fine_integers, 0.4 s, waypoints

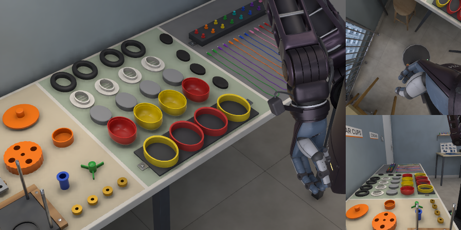R 182 180 351, -44 77 -46, 24 -39 -89, 17, tips 13 25 105, 20 54 105, 5 54 105, -8 34 56, -18 33 50. Base. Camera 372 806 1061, 7 -74 -67, -100 -9 -1
18151,17965,35139,-19908,-5462,3079,1681,1263,2459,10466,2020,5412,10549,522,5388,10502,-818,3376,5552,-1821,3324,5024,0,0,0

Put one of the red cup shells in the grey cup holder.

28288,16846,41139,-12548,11364,6128,1697,1267,2441,10468,2025,5427,10553,520,5403,10508,-855,3389,5513,-1797,3320,4983,-5,-2,1
